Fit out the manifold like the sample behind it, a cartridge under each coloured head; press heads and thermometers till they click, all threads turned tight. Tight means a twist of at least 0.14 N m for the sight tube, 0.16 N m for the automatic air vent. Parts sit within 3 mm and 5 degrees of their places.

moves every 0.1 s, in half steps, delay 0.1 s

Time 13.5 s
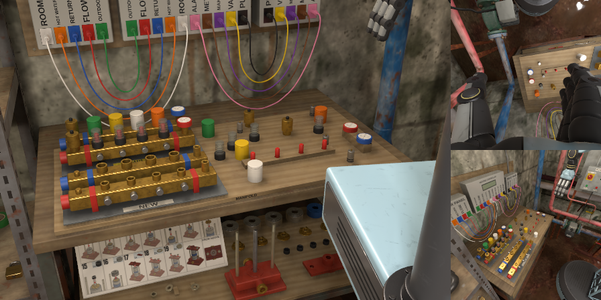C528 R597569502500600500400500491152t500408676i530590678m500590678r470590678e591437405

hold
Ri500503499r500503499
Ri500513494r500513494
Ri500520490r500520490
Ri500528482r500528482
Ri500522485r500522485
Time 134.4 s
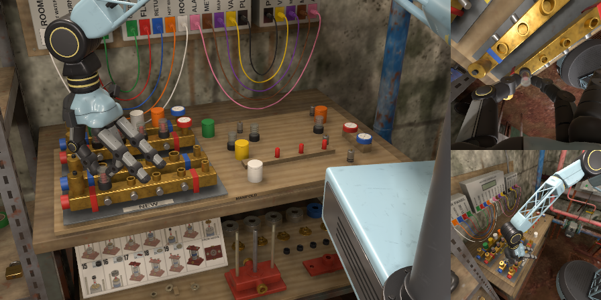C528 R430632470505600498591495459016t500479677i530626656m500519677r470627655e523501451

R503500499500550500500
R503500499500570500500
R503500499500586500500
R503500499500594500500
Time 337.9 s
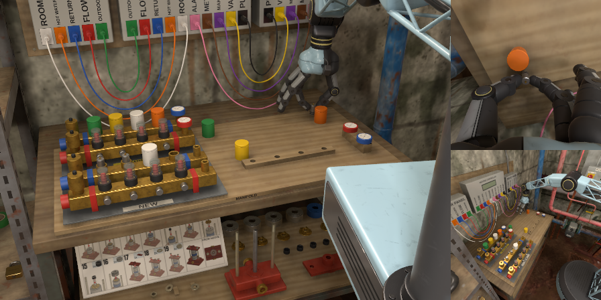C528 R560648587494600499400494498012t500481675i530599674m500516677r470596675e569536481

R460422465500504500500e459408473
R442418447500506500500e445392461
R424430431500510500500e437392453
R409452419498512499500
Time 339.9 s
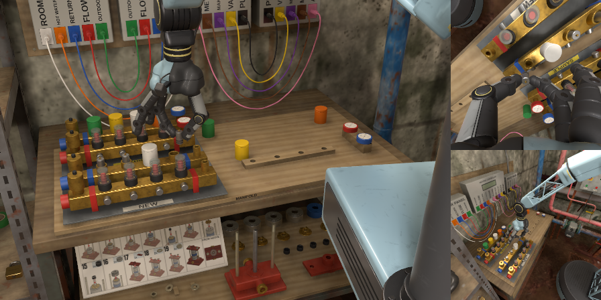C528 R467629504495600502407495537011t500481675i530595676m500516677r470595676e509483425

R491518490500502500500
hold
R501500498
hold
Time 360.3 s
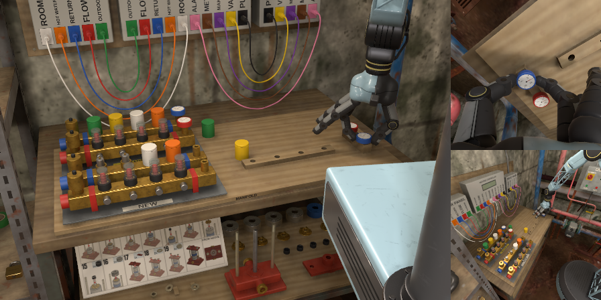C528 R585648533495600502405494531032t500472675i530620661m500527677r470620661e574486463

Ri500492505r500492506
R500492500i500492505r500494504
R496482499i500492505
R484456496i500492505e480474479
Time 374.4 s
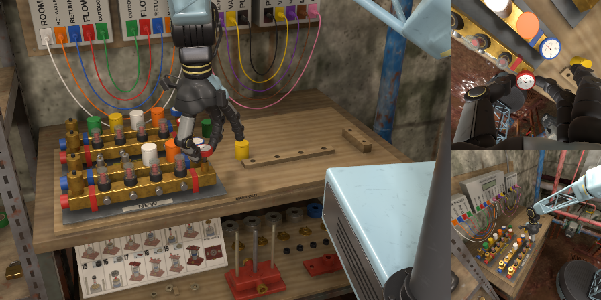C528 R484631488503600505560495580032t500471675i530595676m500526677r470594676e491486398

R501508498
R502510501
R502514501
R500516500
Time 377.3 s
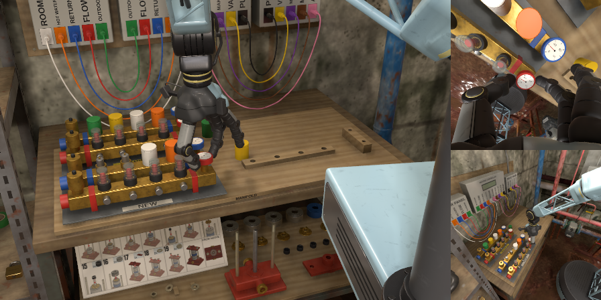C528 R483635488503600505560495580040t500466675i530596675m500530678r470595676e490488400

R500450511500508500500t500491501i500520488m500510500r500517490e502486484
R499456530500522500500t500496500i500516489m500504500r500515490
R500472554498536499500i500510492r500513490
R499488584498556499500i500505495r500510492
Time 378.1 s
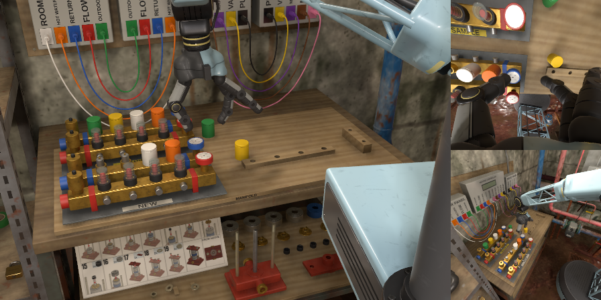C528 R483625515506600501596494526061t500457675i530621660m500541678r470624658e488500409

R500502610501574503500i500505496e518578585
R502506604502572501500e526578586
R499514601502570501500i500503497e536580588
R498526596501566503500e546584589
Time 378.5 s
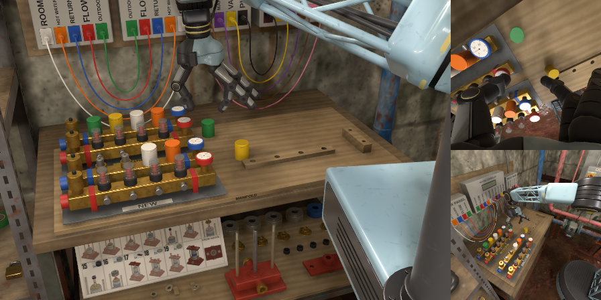C528 R483626539506600498595494470061t500457675i530625657m500541678r470625657e491519428

R500544586503558503500e550582585
R501554569503546503500
R500544543503528503500
R500526522501514503500
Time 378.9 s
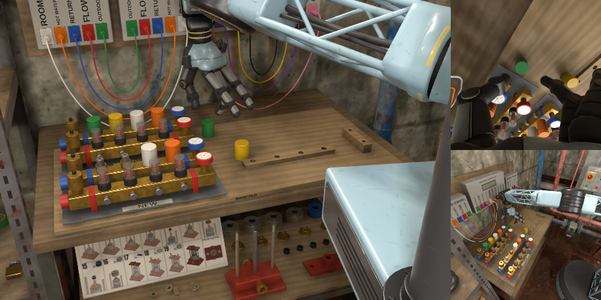C528 R482635555505600496576494435061t500457675i530625657m500541678r470625657e501538447

R500508506
hold
hold
R498500499
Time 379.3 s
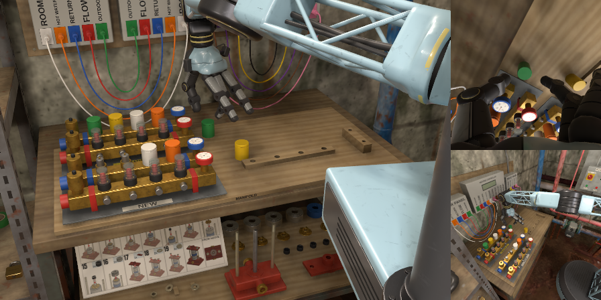C528 R482637557504600496573494432061t500457675i530625657m500541678r470625657e504541450

hold
hold
R500508500t500501500m500499500
R500516500502500501500t500504500m500495500
R500528500
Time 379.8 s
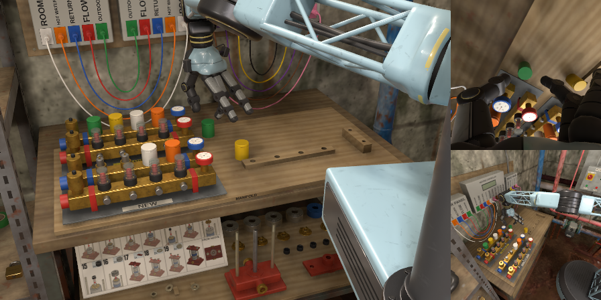C528 R482638557504600496574495432060t500457675i530625657m500541678r470625657e504542450

R500532500t500505500m500495500
R501532503t500504500m500495500
R499528502t500504500m500495500
R500520500t500504500m500495500
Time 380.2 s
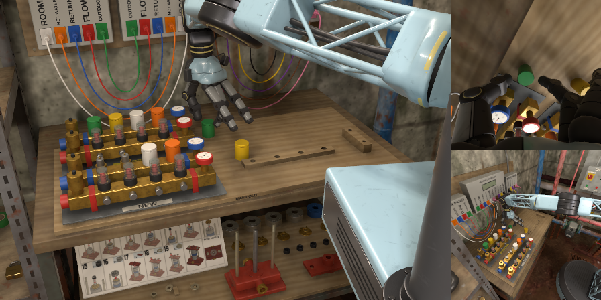C528 R482644557504600497574495432052t500461676i530625657m500536678r470625657e504545450

R500512500t500504500m500496500
R500504500t500504500m500496500
Rt500504500m500496500
Rt500504500m500496500
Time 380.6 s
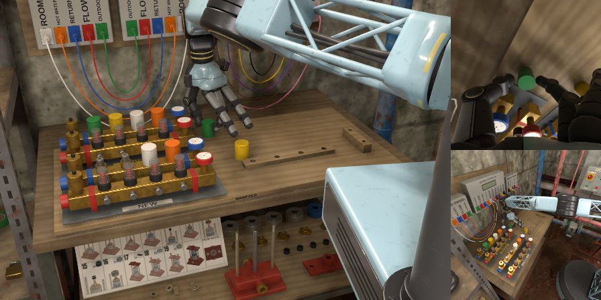C528 R482648557503600497574495432041t500465676i530625657m500530678r470625657e505547451

Rt500504500m500496500
Rt500504500m500496500
Rt500504500m500496500
Rt500505499i500499501m500492498r500499501
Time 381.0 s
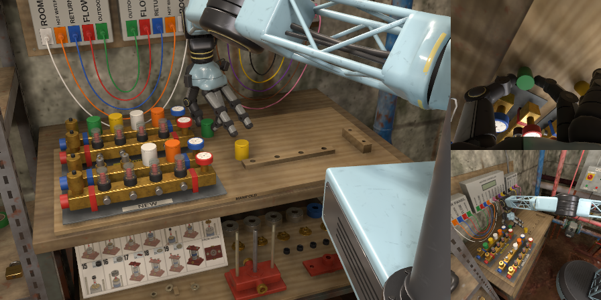C528 R482648557503600497574495432033t500470676i530625657m500526678r470625657e505547451

Rt500518494i500494505m500472488r500494505
Rt500530487i500493506m500455476r500493506
Rt500534485i500493506m500452472r500492506
Rt500535484i500492506m500452472r500492506
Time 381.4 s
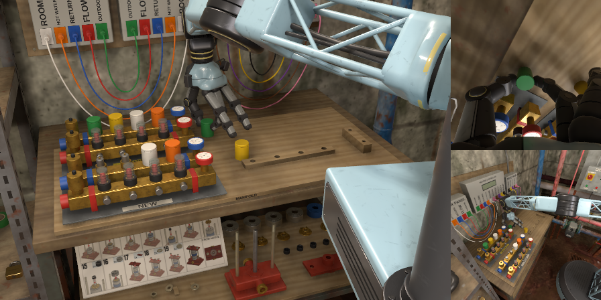C528 R482648557503600497574495432028t500471675i530621660m500523677r470620660e505547451

R501492498t500534485i500492506r500492506
R501478498i500492506r500492505
R500450500i500492505r500492505e494478493
R497426497500498500500i500492505r500492505
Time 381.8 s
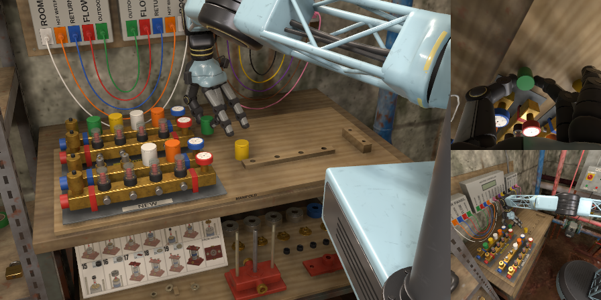C528 R482644557503600497574495432027t500472675i530611668m500523677r470610668e504545450

R487410484500490500500i500492505r500492505
R474406468500478500500i500492504r500492505
R452424442501458498500r500492504
R433450420499440497500e445444422
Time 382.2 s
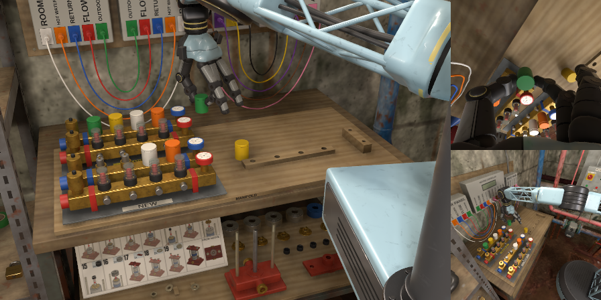C528 R479628554503600498579496439027t500472675i530602673m500523677r470602673e501533445

R416474402499430497500i500495502e440454412
R412490396499424497500r500497501e444458407
R411498394500422500500e450460409
R409500393500422500500e457464414
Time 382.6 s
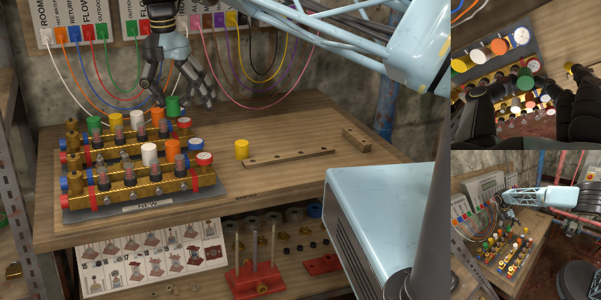C528 R460621531505600500600495493027t500472675i530595676m500523677r470595676e488522426

R410500396501422498500e465466420
R410500396499422497500e473470422
R412498396498424499500e477472427
R417500400498428499500
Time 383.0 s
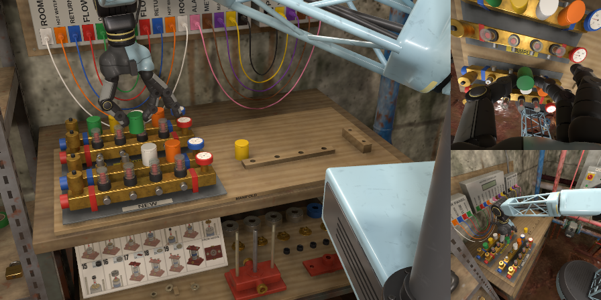C528 R440621508504600503586495550027t500472675i530595676m500523677r470594676e481514407

R428504416500438500500
R446510436500452500500
R466516461497472501500
R484518481497486501500
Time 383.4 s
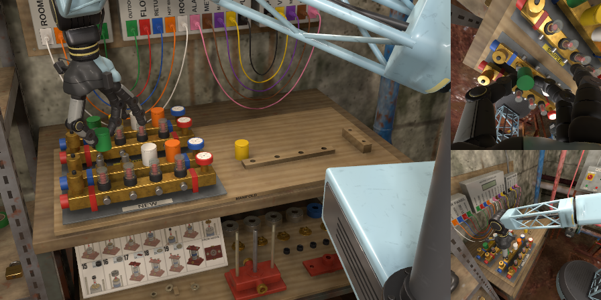C528 R426623491503600505557495582027t500472675i530595676m500523677r470594676e477509395

R496514494
hold
hold
hold
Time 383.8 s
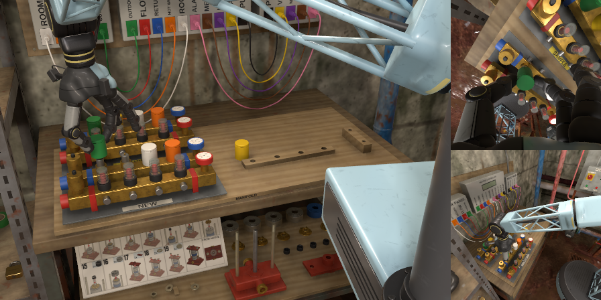C528 R424625489502600504554496584027t500472675i530595676m500523677r470594676e477510395

R502498501502500501500
hold
hold
R500500500
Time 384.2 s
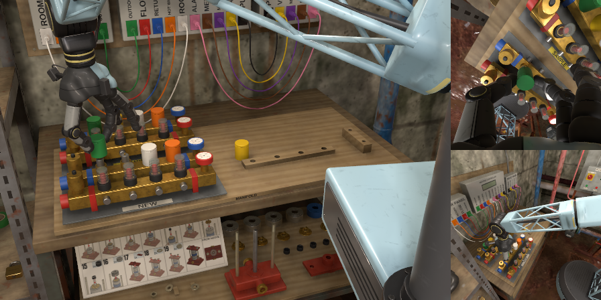C528 R425625489502600505554495584027t500472675i530595676m500523677r470594676e477510394

R500504500
R500506500499500497500
R500508500
R500508500
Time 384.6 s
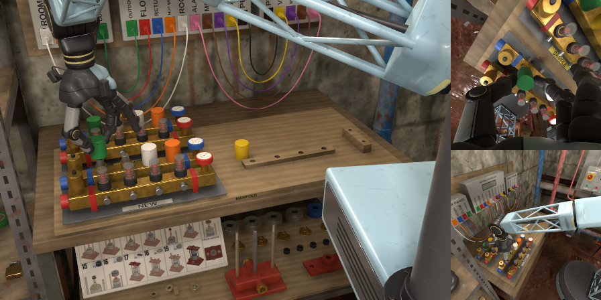C528 R424626489503600504554495584027t500472675i530595676m500523677r470594676e477511395

R502510501
R502510501
R500510500
R501510498
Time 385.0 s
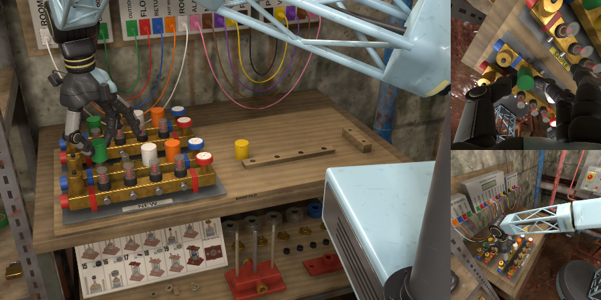C528 R424628489503600504554495584027t500472675i530595676m500523677r470594676e476512395

R501510498
R500510500e496510494
R500510500
R501510498
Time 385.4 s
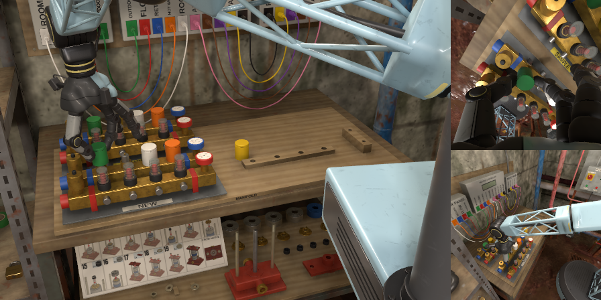C528 R424631489503600504554495584027t500472675i530595676m500523677r470594676e476514395

R502508501
R502510501
R500510500
R502510501
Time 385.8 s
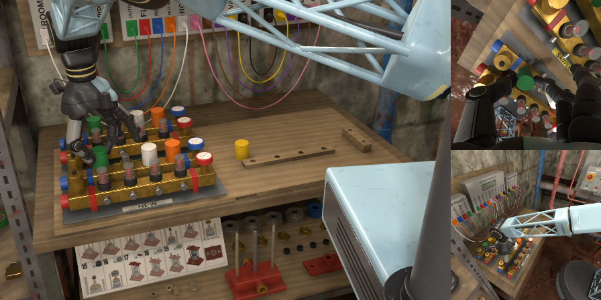C528 R424633489503600504554495584027t500472675i530595676m500523677r470594676e475515395

R502512501
R502516501
R503518499
R503516499
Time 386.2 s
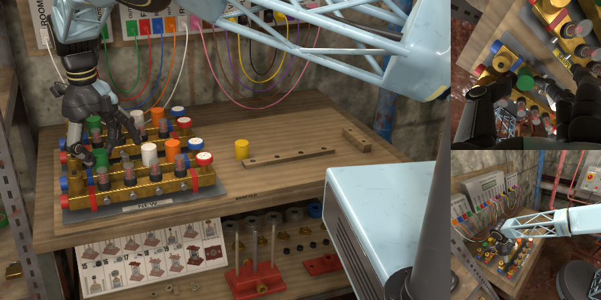C528 R424634489503600504554495584027t500472675i530595676m500523677r470594676e475516396

R503518499
R500522500
R502526501
R503528499
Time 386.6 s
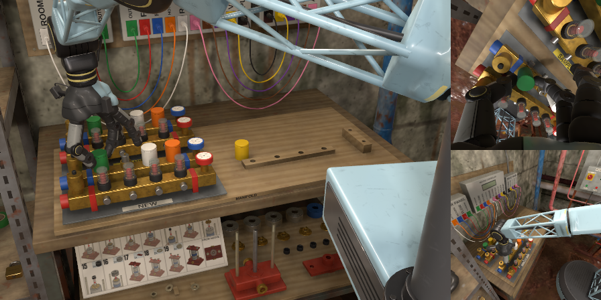C528 R424635489503600504554495584027t500473674i530595676m500523677r470594676e475517396

hold
hold
R502510501
R502502501
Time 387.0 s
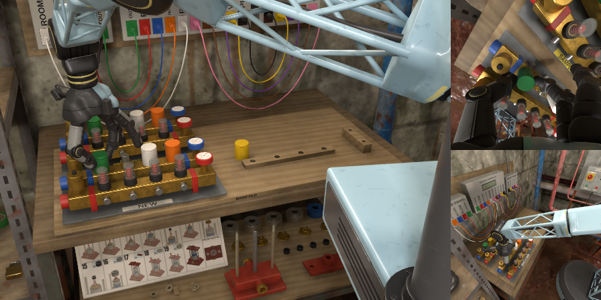C528 R424636489503600504554495584027t500473674i530595676m500524677r470594676e475517396

R502498501
R502494501
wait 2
R500498500t500517494m500473489
R500500500t500501500m500499500
Rt500499500m500500501
Rm500500499
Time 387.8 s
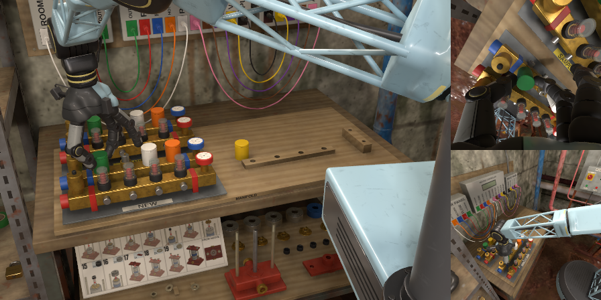C528 R424635489503600504554495584030t500471675i530595676m500525678r470594676e475517396

Rt500500499m500500499
R502498501t500500499
R502490501t500496500i500502499m500504500r500502499
R503480499t500490500i500515492m500511500r500515492
R506464500t500484501i500517491m500514501r500520489
